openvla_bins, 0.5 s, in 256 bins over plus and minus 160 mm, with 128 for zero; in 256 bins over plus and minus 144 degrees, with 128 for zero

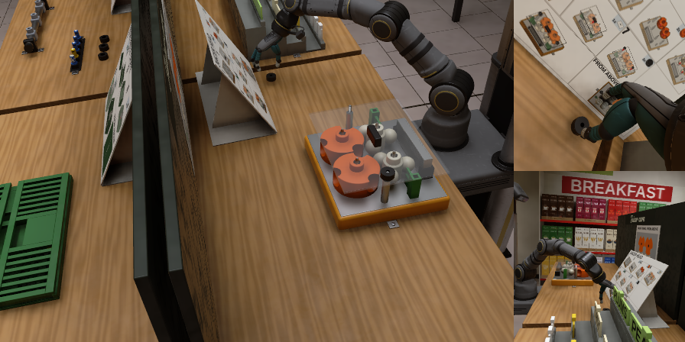R 36 -344 1699, 8 74 66, -98 19 -9, 50, tips 12 8 105, 18 71 106, 4 71 105. Base. Camera 949, -8 -74 -67

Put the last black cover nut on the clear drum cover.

128 129 128 128 128 128 158 128 128 128 128 128 128 128 128 128 128 128 128
